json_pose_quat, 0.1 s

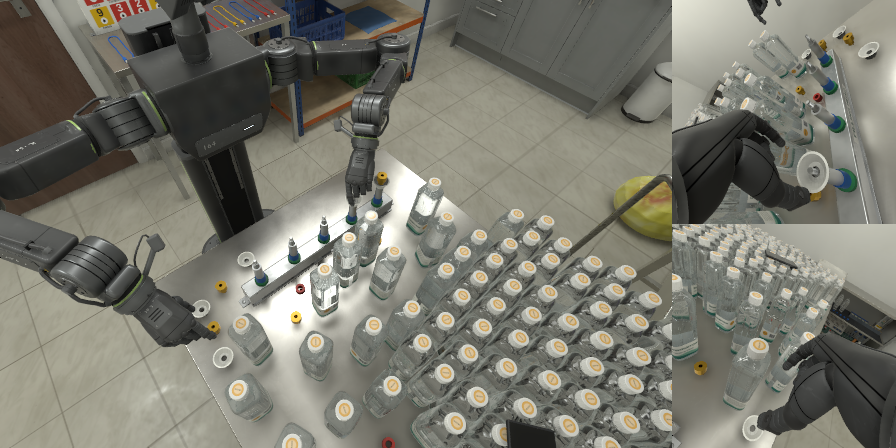R 531 -294 220, -3 27 -96, 99 11 0, 38, tips 12 5 105, 13 74 106, 6 36 62, -8 34 55, -18 33 50. L 457 155 182, 12 7 -99, -53 85 -1, 36, tips 13 -6 104, 12 -73 105, 6 -36 61, -8 -34 53, -17 -32 49. Base. Camera 831 -242 823, -43 38 -82, 64 77 3
{"right": {"position": [0.531, -0.294, 0.220], "rotation": [0.102, -0.662, -0.737, -0.093], "gripper": 0.038, "thumb": [0.012, 0.005, 0.105], "index": [0.013, 0.074, 0.106], "middle": [0.006, 0.036, 0.062], "ring": [-0.008, 0.034, 0.055], "little": [-0.018, 0.033, 0.050]}, "left": {"position": [0.457, 0.155, 0.182], "rotation": [0.065, -0.278, 0.958, 0.015], "gripper": 0.036, "thumb": [0.013, -0.006, 0.104], "index": [0.012, -0.073, 0.105], "middle": [0.006, -0.036, 0.061], "ring": [-0.008, -0.034, 0.053], "little": [-0.017, -0.032, 0.049]}, "base": [0.000, 0.000, 0.000]}

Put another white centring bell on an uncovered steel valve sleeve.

{"right": {"position": [0.540, -0.323, 0.147], "rotation": [0.080, -0.671, -0.734, -0.075], "index": [0.013, 0.074, 0.105], "middle": [0.006, 0.036, 0.061], "ring": [-0.009, 0.034, 0.055]}, "left": {"position": [0.482, 0.142, 0.223], "rotation": [-0.010, -0.353, 0.935, -0.010], "gripper": 0.037, "thumb": [0.013, -0.005, 0.105], "middle": [0.006, -0.037, 0.062], "ring": [-0.008, -0.034, 0.054]}}
